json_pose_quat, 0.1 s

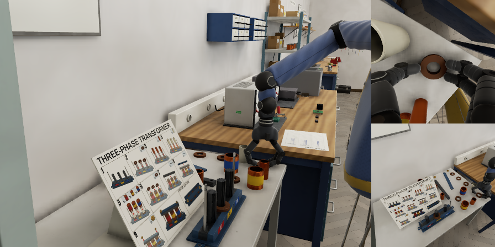R 557 -391 10, -1 0 -100, -81 -58 0, 49, tips 0 -38 164, 15 34 161, -15 34 161. Base. Camera 64 910 551, 55 -79 -26, -82 -57 1
{"arm": {"position": [0.557, -0.391, 0.010], "rotation": [0.000, 0.890, -0.456, -0.003], "gripper": 0.049, "thumb": [0.000, -0.038, 0.164], "index": [0.015, 0.034, 0.161], "middle": [-0.015, 0.034, 0.161]}, "base": [0.000, 0.000, 0.000]}

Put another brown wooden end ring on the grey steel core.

{"arm": {"gripper": 0.034, "thumb": [0.000, -0.034, 0.161], "index": [0.015, 0.030, 0.159], "middle": [-0.015, 0.031, 0.159]}}
